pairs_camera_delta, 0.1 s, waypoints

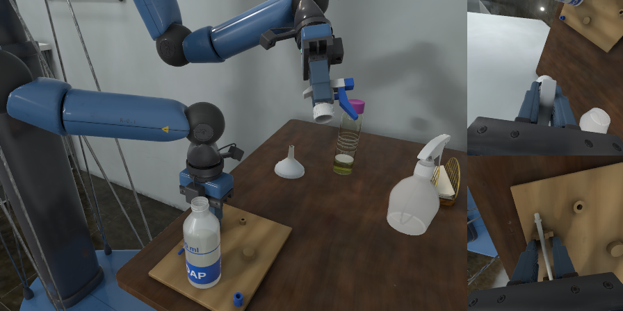R -53 142 631, 0 88 48, 86 24 -44, 26. L 152 -97 526, 1 93 -36, 20 35 92, 21. Base. Camera 444, 0 -88 -47

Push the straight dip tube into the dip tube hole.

R: position x=+0 y=+0 z=+0 rotation rx=+0.2 ry=+0.1 rz=-0.2 grip=-26 | L: position x=+0 y=+0 z=+0 rotation rx=+0.2 ry=+0.5 rz=-0.2 grip=-21 | base forward=+0 left=+0 turn_left=+0.0
